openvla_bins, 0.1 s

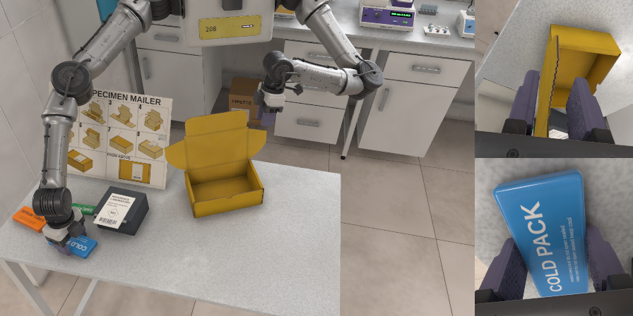R -473 238 1073, -2 73 68, 37 -63 68, 58. L 86 -123 1171, -17 79 58, 29 61 -74, 30. Base. Camera 1758, 2 -73 -69

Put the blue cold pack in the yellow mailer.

128 115 115 128 128 128 148 128 128 128 128 128 128 81 128 128 128
